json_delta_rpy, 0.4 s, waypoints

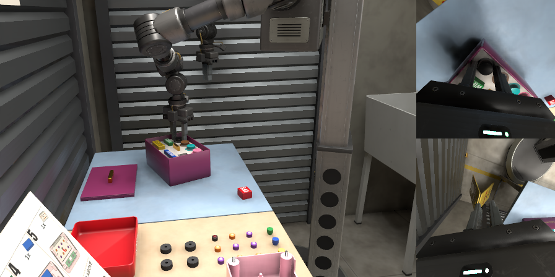R 461 -280 257, 0 0 -100, -84 54 0, 19. L 446 118 96, 0 0 -100, -98 22 0, 37. Base. Camera -83 1327 553, 30 -89 -33, -95 -31 -2

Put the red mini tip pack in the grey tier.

{"right": {"position": {"x": -0.3, "y": -0.2, "z": 0.6}, "rotation": {"roll": 0.1, "pitch": 0.3, "yaw": 0.0}}, "left": {"position": {"x": -11.0, "y": 8.0, "z": 27.0}}, "base": {"forward": 0.4, "left": 0.0, "turn_left": 0.0}}
